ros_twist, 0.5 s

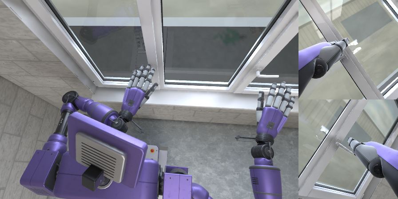R 550 -886 1124, 68 -19 -71, 65 -29 70, 49, tips 97 182 130, 46 246 176, 8 268 179, -31 254 170, -70 215 149. L 615 -123 1135, 66 -25 -71, -68 22 -70, 51, tips 97 -182 131, 46 -251 170, 7 -267 179, -31 -253 171, -68 -211 154. Camera 106 -300 2361, 34 12 -93, 9 -99 -9

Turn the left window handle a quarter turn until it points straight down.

right_twist: {linear: {x: 0.000, y: 0.000, z: 0.000}, angular: {x: 0.00, y: 0.00, z: 0.00}}
right_gripper: {position: 0.049}
right_thumb: {thumb_x: 0.000, thumb_y: 0.000, thumb_z: 0.000}
right_index: {index_x: 0.000, index_y: 0.000, index_z: 0.000}
right_middle: {middle_x: 0.000, middle_y: 0.000, middle_z: 0.000}
right_ring: {ring_x: 0.000, ring_y: 0.000, ring_z: 0.000}
right_little: {little_x: 0.000, little_y: 0.000, little_z: 0.000}
left_twist: {linear: {x: -0.026, y: 0.097, z: -0.064}, angular: {x: 0.00, y: 0.23, z: -0.10}}
left_gripper: {position: 0.052}
left_thumb: {thumb_x: 0.000, thumb_y: 0.000, thumb_z: 0.000}
left_index: {index_x: 0.000, index_y: 0.000, index_z: 0.000}
left_middle: {middle_x: 0.000, middle_y: 0.000, middle_z: 0.000}
left_ring: {ring_x: 0.000, ring_y: 0.000, ring_z: 0.000}
left_little: {little_x: 0.000, little_y: 0.000, little_z: 0.000}
